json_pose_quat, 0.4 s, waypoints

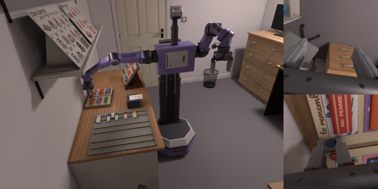R 9 -822 40, 0 0 -100, 6 100 0, 24. L 589 138 410, 0 0 -100, 0 100 0, 94. Base. Camera 1563 -453 884, -86 7 -51, 13 99 -8
{"right": {"position": [0.009, -0.822, 0.040], "rotation": [0.001, 0.032, 0.999, -0.001], "gripper": 0.024}, "left": {"position": [0.589, 0.138, 0.410], "rotation": [0.000, 0.000, 1.000, 0.000], "gripper": 0.094}, "base": [0.000, 0.000, 0.000]}

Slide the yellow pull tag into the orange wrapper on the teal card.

{"right": {"position": [0.019, -0.816, 0.061], "gripper": 0.045}, "left": {"position": [0.589, 0.139, 0.410]}}
